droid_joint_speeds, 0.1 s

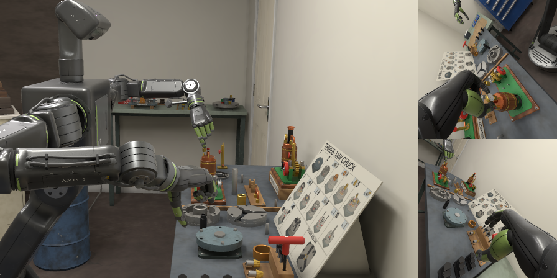R joints 101 107 -102 121 131 -43 -54, 362 -335 202, 28 30 -91, 61 68 41, 66, tips 15 6 124, 24 87 125, 7 87 125, -10 40 66, -21 39 59. L joints 72 92 -70 101 125 -71 -89, 390 407 177, 30 2 -96, -4 100 1, 10, tips 14 -29 124, 15 -64 125, 7 -45 67, -10 -42 59, -21 -41 53. Torso joints 447. Base. Camera 354 -1243 546, 3 98 -21, 100 -3 3

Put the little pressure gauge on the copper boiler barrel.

[0.00, 0.00, 0.00, 0.00, 0.00, 0.00, 0.00, 0.31, 0.000, 0.000, 0.000, 0.000, 0.000, 0.000, 0.000, 0.000, 0.000, 0.000, 0.000, 0.000, 0.000, 0.000, 0.000, 0.00, -0.08, 0.01, -0.08, -0.03, -0.08, 0.05, 1.00, 0.000, 0.000, 0.000, 0.000, 0.000, 0.000, 0.000, 0.000, 0.000, 0.000, 0.000, 0.000, 0.000, 0.000, 0.000, 0.000, 0.000, 0.000, 0.00]
